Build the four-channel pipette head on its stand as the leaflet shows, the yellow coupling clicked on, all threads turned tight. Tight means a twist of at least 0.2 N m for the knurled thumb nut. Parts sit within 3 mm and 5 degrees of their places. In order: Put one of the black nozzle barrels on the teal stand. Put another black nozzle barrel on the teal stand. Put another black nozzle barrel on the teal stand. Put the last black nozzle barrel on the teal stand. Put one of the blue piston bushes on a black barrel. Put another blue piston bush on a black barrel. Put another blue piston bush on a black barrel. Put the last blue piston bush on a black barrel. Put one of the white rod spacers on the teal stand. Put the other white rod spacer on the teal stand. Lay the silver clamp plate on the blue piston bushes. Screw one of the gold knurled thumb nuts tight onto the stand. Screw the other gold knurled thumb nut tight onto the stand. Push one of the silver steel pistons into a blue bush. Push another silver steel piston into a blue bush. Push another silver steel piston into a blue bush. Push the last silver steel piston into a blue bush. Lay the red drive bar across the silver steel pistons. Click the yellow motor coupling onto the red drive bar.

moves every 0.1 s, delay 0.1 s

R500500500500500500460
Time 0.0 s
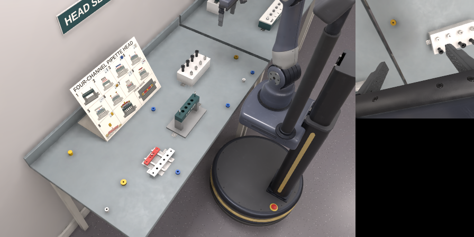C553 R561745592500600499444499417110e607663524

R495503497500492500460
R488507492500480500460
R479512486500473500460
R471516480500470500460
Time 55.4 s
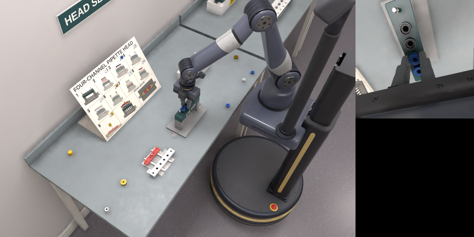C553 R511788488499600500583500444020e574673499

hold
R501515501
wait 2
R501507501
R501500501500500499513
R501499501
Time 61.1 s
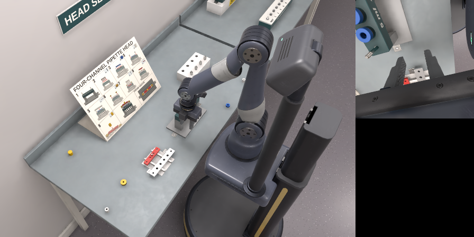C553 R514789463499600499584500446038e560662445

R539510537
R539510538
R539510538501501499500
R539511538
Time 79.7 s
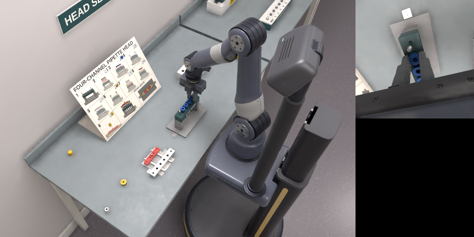C553 R518788499500600500583500445018e556665459

R500497500500500500500
hold
R500497500
R501489500
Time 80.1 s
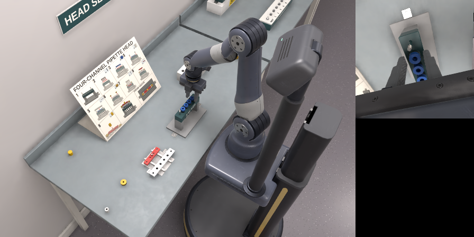C553 R518787499500600500583500445033e557664458

R503480501
R511475508
R522475517
R532485524
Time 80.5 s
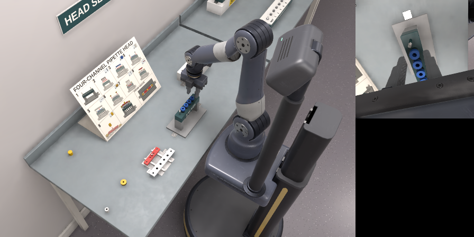C553 R520779500500600500583500445033e561663454

R537497529
R539506531
R540510531
R539512530
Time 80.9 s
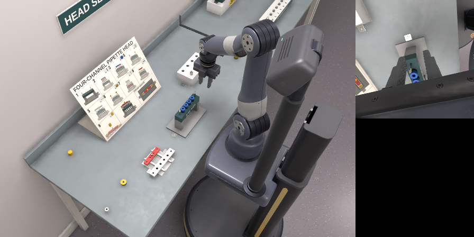C553 R535776512499600500583500445033e566663455

R539514530
R539516531
R538516530
R538517529
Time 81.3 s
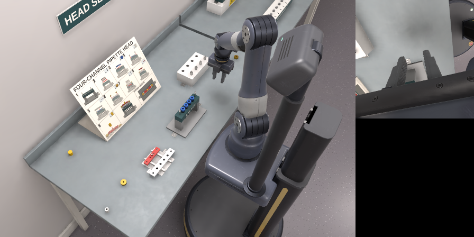C553 R552782525499600500583501444033e567665466

R538518530
R538519529
R537521529500500499500
R536522528
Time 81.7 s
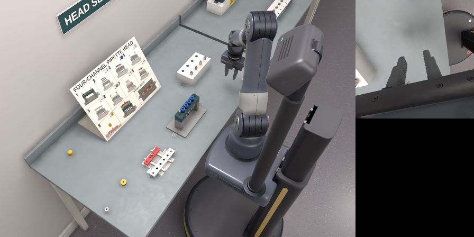C553 R569790538499600500583501445033e572670479

R535522528
R532521525
R527520521
R519518514
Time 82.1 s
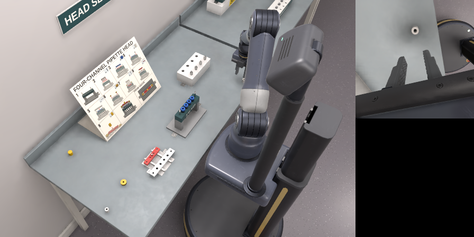C553 R584799550499600499583500445033e579678493

R511514508
R505507503
R501502501
hold
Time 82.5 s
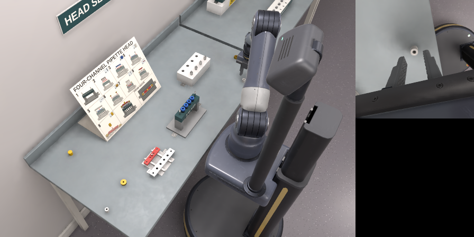C553 R590806554500600499583500444033e582683499

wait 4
R499499499
hold
hold
hold
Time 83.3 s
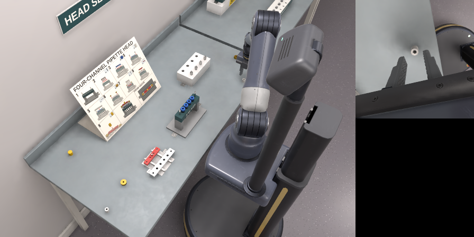C553 R590805554500600500583500444033e582683499

R500508499
R500516499
R500518500
R500515500
R500512499
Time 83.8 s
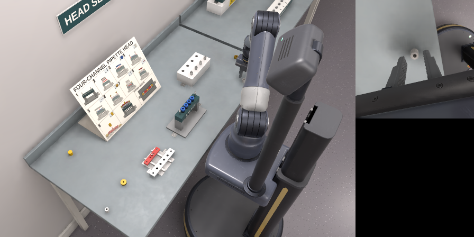C553 R590811554500600500583500444033e582686502

R500508499
hold
hold
R500499500500500500478
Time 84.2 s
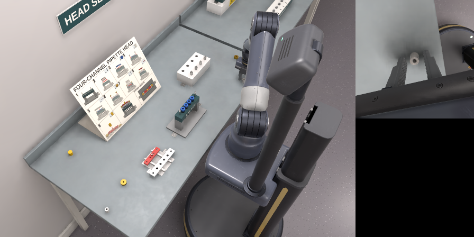C553 R590815554500600500583500444033e583688504

hold
hold
hold
hold
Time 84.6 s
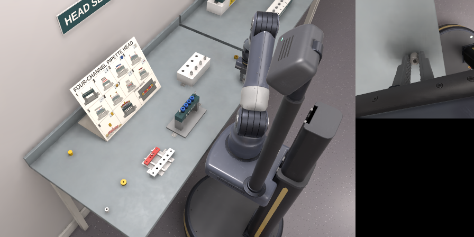C553 R590815554500600499583500444015e583688504

hold
R500500499500500500495
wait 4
R494492495
R488484489
R479479480
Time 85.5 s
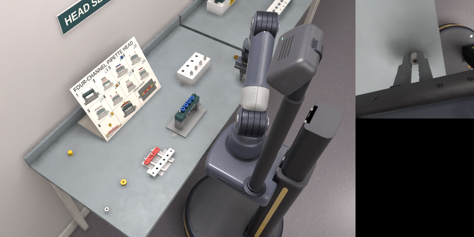C553 R588813553500600500583500444015e582687503

R471477473
R465477469
R464478467
R464479466
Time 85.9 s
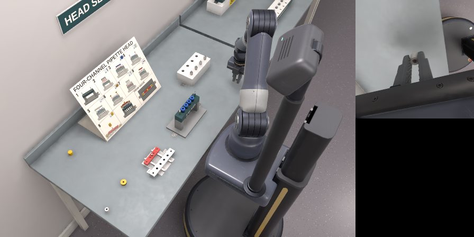C553 R575803541500600500583500444015e575677492

R462479465
R462480465
R462480465
R462480465
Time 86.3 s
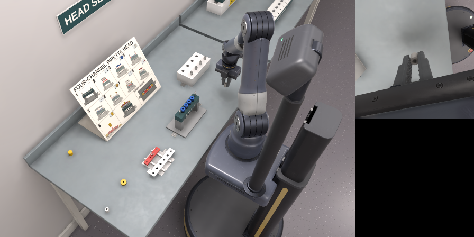C553 R559794526500600500583500444015e568669477

R463481466500500501500
R462482465
R461482465
R461482466
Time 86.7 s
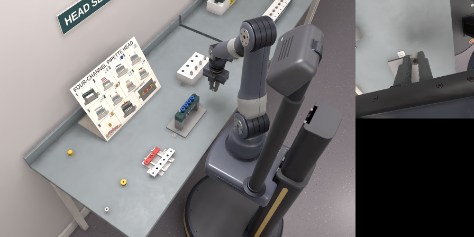C553 R542786511500600500583500445015e565664461

R462483466
R462484465
R461485465
R460486465
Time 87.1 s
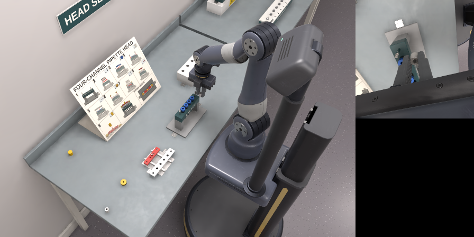C553 R526779496500600500583500445015e566662450

R460488465
R463491468
R468496472
R477502480
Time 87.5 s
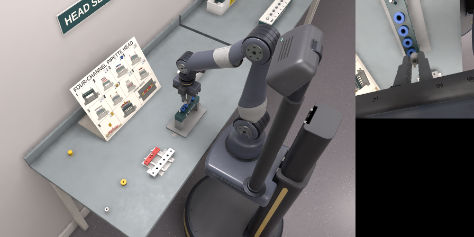C553 R510774481500600500583500445015e565662446

R484506487
R493505495
R498502499
hold
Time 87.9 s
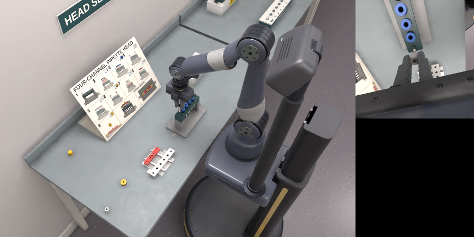C553 R504776476500600500583500445015e561662447

hold
hold
hold
R501500501
hold
R501500501
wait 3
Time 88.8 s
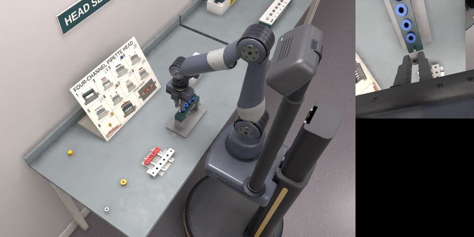C553 R504776477500600500583500445015e561662447

R501503501
R501507501
R501509500
R500510500
R500512500
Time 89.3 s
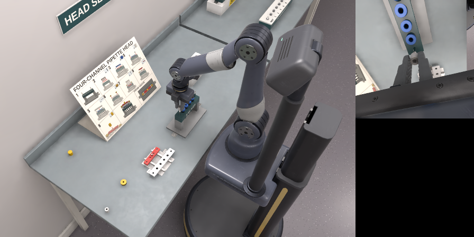C553 R504779477500600499583500445015e559662448

R500514500
R500515500
R501514500
R501512500
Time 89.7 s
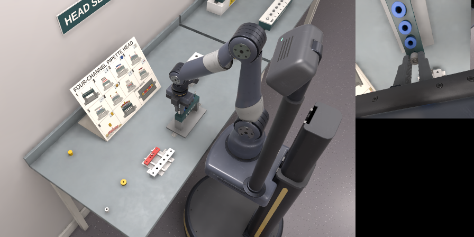C553 R504785477500600500583500445015e555663450

R501509500
R500504501
hold
hold
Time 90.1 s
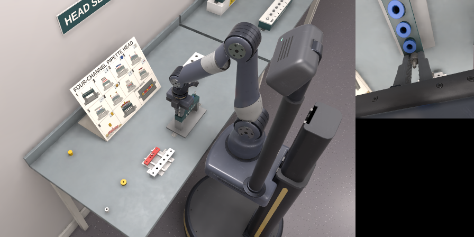C553 R504788477500600500583500445015e552664452

R500500500
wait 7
R500500500500500500513
hold
hold
hold
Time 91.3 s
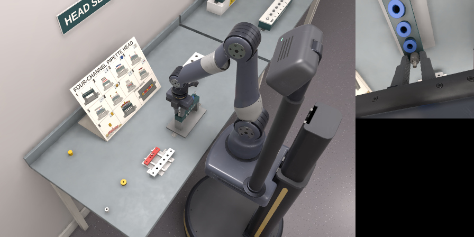C553 R504788477500600500583500444025e552664452

R501497500
R501488501
R499480498500500500506
R490482485
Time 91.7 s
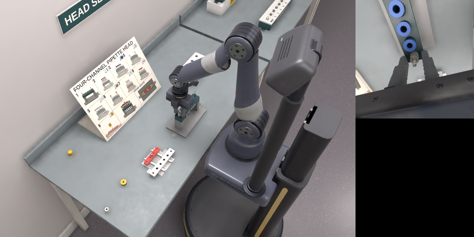C553 R504786477500600500583500445028e553664451

R480490471
R473497462
R471503458
R470505457500500501500
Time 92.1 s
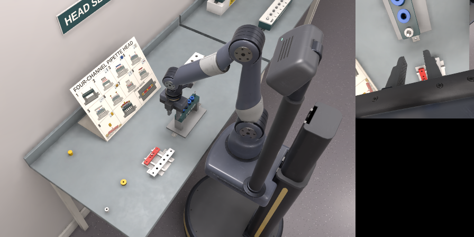C553 R496781466500600500583500445034e553663447

R470506457
R469507457
R469508457
R469509457
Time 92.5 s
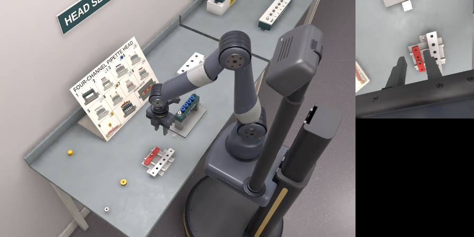C553 R483784447500600501583500445034e543666442

R470509457
R471508458
R470509458
R470509458
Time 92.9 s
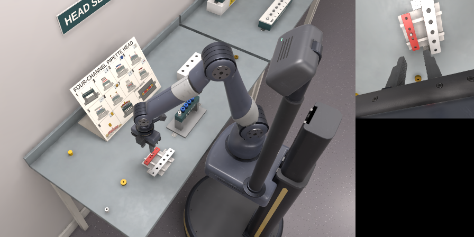C553 R469788428500600501583500445034e531671435

R470509458
R471510458
R471511459
R470511458
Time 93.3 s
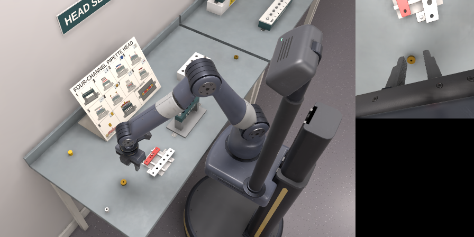C553 R456792409500600501583500445034e520680426

R471511459
R471511459
R472512460
R475513463
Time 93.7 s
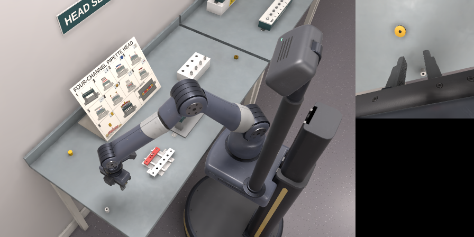C553 R442798391500600501583500445034e509692416

R479513469
R485512478
R491510487
R496504494
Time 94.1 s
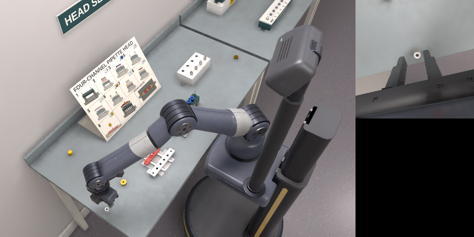C553 R433804377501600500583500445034e502706408

hold
hold
R501500501
hold
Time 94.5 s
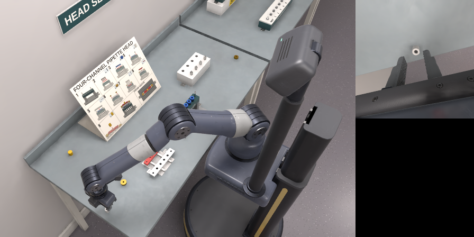C553 R431805375500600500583500445034e501708407

R501501501
R502509500
R502516499
R502518499
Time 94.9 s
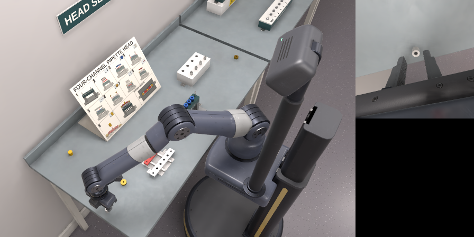C553 R432808375500600500583500445034e500709407

R501516499
R501512500
R501507501
R501503501
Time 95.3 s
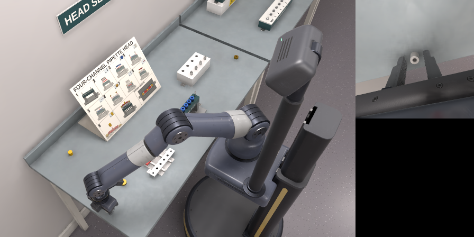C553 R432814375500600500583500445034e499713406

hold
R501499500500500500477
hold
hold
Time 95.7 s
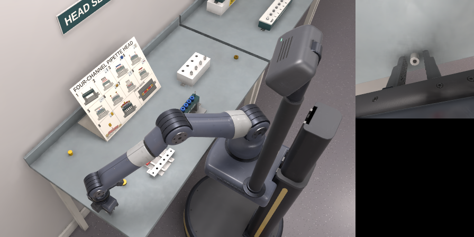C553 R432815375500600500583500445028e499713405

hold
hold
hold
R505492507
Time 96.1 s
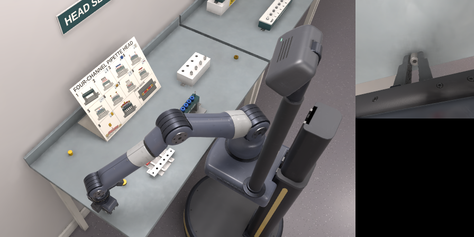C553 R432815375500600500583500445014e499713405

R510485514
R517481524
R523480532
R527480538
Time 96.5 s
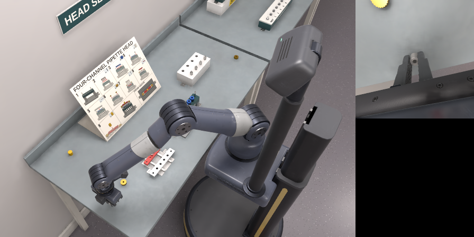C553 R437809382500600500583500445014e502705409

R528481540
R529481541
R529481541
R529482541500500500500
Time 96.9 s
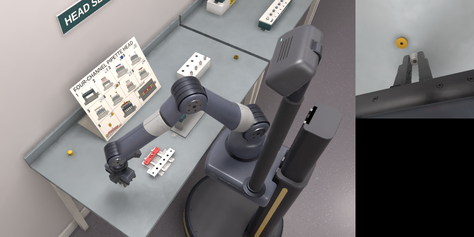C553 R449801400500600500583500445014e511690419

R530483542
R530483542
R530483542
R530484542
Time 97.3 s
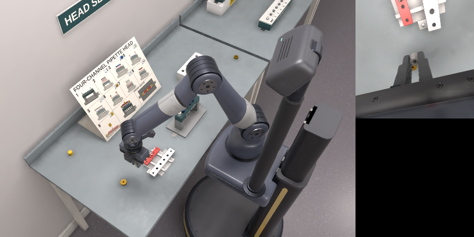C553 R462793418499600499583500445014e522678429

R529484541
R529484542
R529485542
R530485542
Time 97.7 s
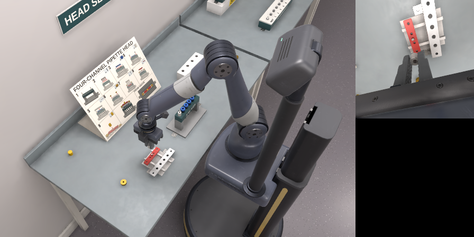C553 R474787436499600499583500445014e534670438

R529486542
R530486543
R530486543
R530487543
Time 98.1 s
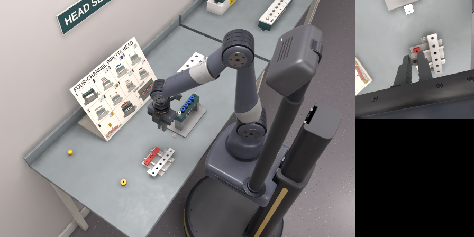C553 R487781454499600499583500445014e548665444

R530488543501500499500
R530488543
R529489543
R529490543
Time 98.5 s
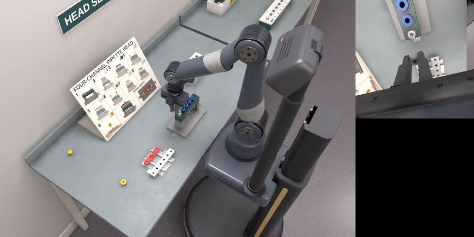C553 R500775472499600499583500445014e559662446

R530491544
R530493544
R529495543
R527500540
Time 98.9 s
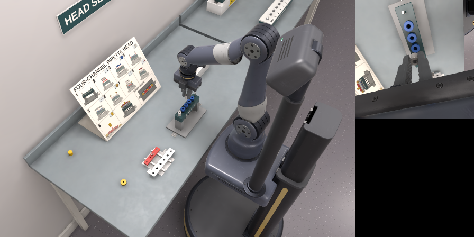C553 R513772491499600499583500445014e564662447

R524505535
R515509524
R508512513
R503508506
